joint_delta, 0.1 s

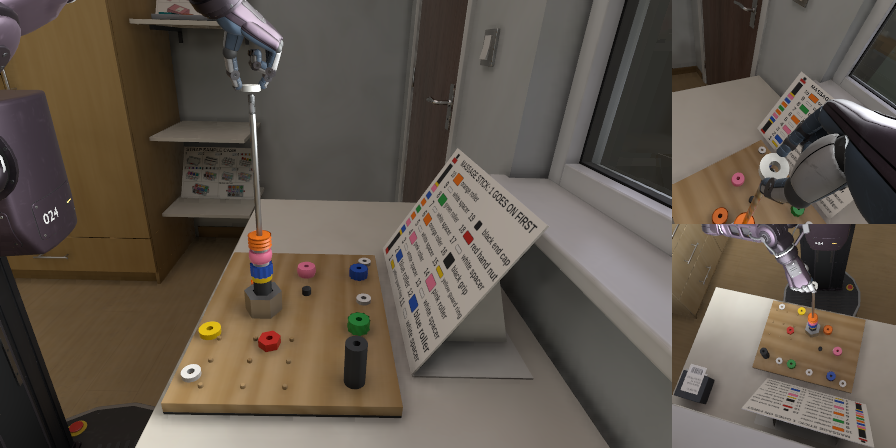R joints 132 45 -92 105 113 -67 54, 436 -39 420, -13 36 -92, 94 34 0, 14, tips 13 20 105, 13 57 106, 6 37 56, -8 35 50, -18 34 45. Torso joints 535. Base. Camera 450 -653 472, 17 90 -41, 98 -17 2

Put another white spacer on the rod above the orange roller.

R490507495524485517514486t501504500i500494499m500500500r500500500l500500500
